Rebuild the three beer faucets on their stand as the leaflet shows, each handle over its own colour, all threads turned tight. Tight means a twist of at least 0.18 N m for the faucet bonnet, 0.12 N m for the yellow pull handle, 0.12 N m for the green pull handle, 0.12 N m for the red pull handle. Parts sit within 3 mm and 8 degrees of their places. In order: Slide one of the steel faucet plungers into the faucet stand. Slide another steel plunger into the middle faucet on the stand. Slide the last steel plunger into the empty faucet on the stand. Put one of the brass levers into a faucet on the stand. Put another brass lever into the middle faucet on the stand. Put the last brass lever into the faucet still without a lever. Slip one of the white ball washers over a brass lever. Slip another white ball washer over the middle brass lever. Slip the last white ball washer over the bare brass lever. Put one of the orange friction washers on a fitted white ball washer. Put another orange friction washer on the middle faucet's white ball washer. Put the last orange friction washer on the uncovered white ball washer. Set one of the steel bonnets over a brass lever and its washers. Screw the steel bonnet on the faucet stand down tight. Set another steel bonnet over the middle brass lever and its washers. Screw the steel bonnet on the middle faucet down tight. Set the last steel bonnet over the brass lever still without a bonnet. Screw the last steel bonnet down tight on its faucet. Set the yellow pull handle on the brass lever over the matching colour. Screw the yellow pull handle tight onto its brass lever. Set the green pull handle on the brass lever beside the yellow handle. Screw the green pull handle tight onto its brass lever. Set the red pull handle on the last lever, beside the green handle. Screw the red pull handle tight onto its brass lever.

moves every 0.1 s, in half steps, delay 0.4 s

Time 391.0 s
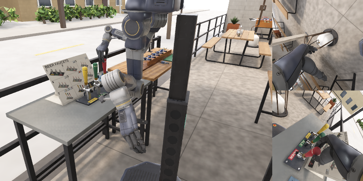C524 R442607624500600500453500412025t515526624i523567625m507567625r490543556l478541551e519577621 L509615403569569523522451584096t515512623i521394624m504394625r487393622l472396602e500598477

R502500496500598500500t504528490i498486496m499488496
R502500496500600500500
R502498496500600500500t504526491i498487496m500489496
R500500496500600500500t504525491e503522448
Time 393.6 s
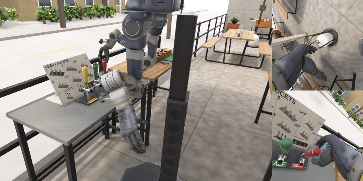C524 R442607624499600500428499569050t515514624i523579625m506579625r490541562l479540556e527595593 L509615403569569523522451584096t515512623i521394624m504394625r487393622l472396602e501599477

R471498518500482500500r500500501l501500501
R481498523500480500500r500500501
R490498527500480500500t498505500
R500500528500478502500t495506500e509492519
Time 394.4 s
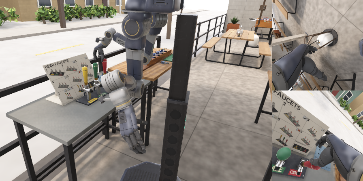C524 R431605628500600500418500557051t522513624i523579625m506579625r490540566l479539560e521590603 L509615402569569523522450584096t515512623i521394624m504394625r487393622l472396602e501598477

R529502480500478500500t495486501
R518502467500478500500t500487501
R506500464500478500500t503490501
R494500466500478500500t506495500
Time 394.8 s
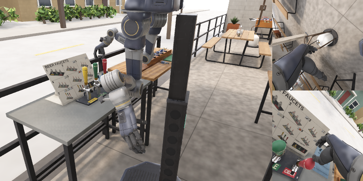C524 R434605632500600500410500543039t511525623i523579625m506579625r490540566l479539560e525591603 L508615403569569523522451584096t515512623i521394624m504394625r487393622l472396602e500598477

R484500469500480500500t508499500
R477500477498480500500t509503500
R475500486500480500500t508508501
R474498500500480502500t505511501
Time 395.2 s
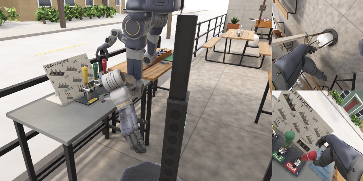C524 R437606626500600500404500527055t507509624i523579625m506579625r490540566l479539560e527592601 L509615403569569523522451584096t515512623i521394624m504394625r487393622l472396602e500598477

R477498513500480502500t501513500
R487498523500480502500t498513500
R498500528502480502500t494510499
R514502529502478500500t492504500
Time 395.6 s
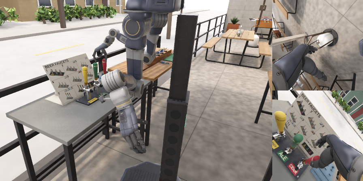C524 R433606621501600500401501511059t518504624i523579625m506579625r490540566l479539560e524590604 L509615402569569523522451584096t515512623i521394624m504394625r487393622l472396602e500598477

R524502526500478500500t490498500
R531502514500480500500t490492501
R536502500500480500500t493486501
R535502486500478500500t498482502
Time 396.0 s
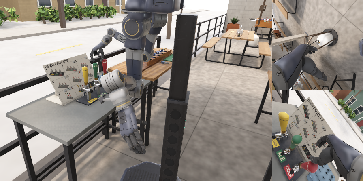C524 R429606624500600500400500496041t522523623i523579625m506579625r490540566l479539560e523587609 L508616402569569523522450584096t515512623i521394624m504394625r487393622l472396602e500598477

R528502474498478500500t503481502e514502499
R516502463498480500500t507486501
R504500460500480500500t510494501
R492500465500480500500t510500501
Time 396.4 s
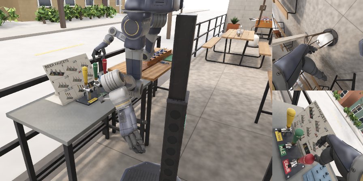C524 R435606626500600501402500480040t507524623i523579625m506579625r490540566l479539560e525588609 L508615403569569523522451584096t515512623i521394624m504394625r487393622l472396602e500598477

R484500475500480500500t508505501
R477500487500478500500t505509500
R476500499500478500500t502513500
R479500511500480500500t497514500
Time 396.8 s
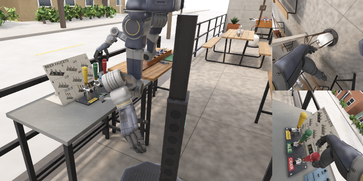C524 R437606619499600500407500464061t512503624i523579625m506579625r490540566l479539560e526587609 L509615403569569523522451584096t515512623i521394624m504394625r487393622l472396602e500598477

R487498521500480502500t495512500
R498500530500478502500t489507500
R510502531502478500500t490500500
R522502525502480500500t488494501
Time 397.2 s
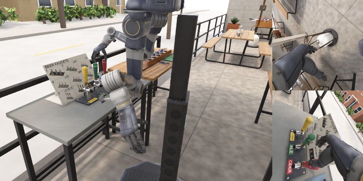C524 R433606616500600500414500449054t526509624i523579625m506579625r490540566l479539560e520584614 L509615402569569523522451584096t515512623i521394624m504394625r487393622l472396602e500598477

R533502518500480500500t491488501
R540502504500480500500t495484502
R541502491500478500500t502483502
R535502478498478500500t507487501
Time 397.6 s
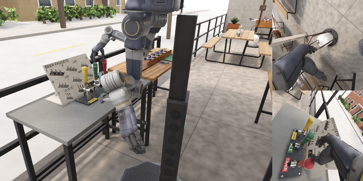C524 R432606620500600500423500436036t517528623i523579625m506579625r490540566l479539560e518580617 L508615402569569523522450584096t515512623i521394624m504394625r487393622l472396602e500598477

R524502467498480498500t511494501
R510502465500480498500t512500501
R496500468500480500500t511506501
R486500475500480500500t507510501
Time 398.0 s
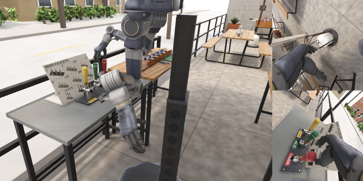C524 R438606621499600500434500424053t504511624i523579625m506579625r490540566l479539560e521581618 L509615403569569523522451584096t515512623i521394624m504394625r487393622l472396602e500598477

R479500485500478500500t502513500
R476500497500478500500t497514500
R477500509500478502500t495511499
R483500521500478502500t491506500m500505501
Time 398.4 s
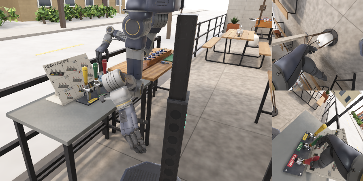C524 R440607615500600500447500415062t520502624i523579625m506579625r490540566l479539560e518580618 L509615403569569523522451584096t515512623i521394624m504394625r487393622l472396602e500598477

R492502528500480500500t490498501m500506501e481472523
R506504530502480500500t488492502 Le506502498
R518506531502480500500t486487501
R516504537500488500500t488482502m500499500
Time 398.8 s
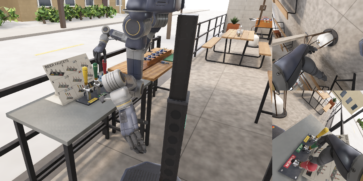C524 R436606614500600499462499408039t527523623i523579625m506576625r490540566l479539560e512575621 L509615402569569523522451584096t515512623i521394624m504394625r487393622l472396602e500598477

R511504541t493478502
R524504532t500483501
R535504518t505497500
R526502506t507504500
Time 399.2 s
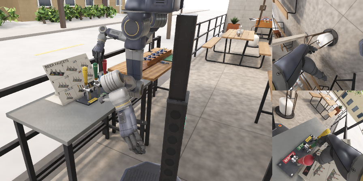C524 R436606618500600500476500403036t510528622i523579625m506581626r490540566l479539560e510571624 L508616402569569523522450584096t515512623i521394624m504394625r487393622l472396602e501598477

R510500499
hold
hold
Rt501501500
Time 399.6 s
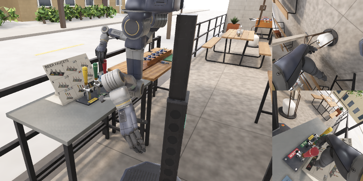C524 R442608625500600499476499403055t511509624i523579625m506580626r490540566l479539560e514572625 L509615403569569523522451584096t515512623i521394624m504394625r487393622l472396602e501598477

hold
hold
R502498500
R502498500
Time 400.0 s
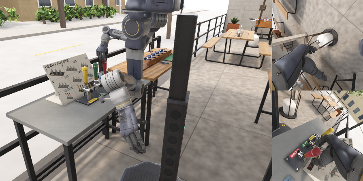C524 R442608624500600500476500403051t514514624i523579625m506580626r490540566l479539560e514572625 L509615403569569523522451584096t515512623i521394624m504394625r487393622l472396602e501598477

hold
hold
Rt500508500i500492500m500491499
Rt500512500i500489500m500488499
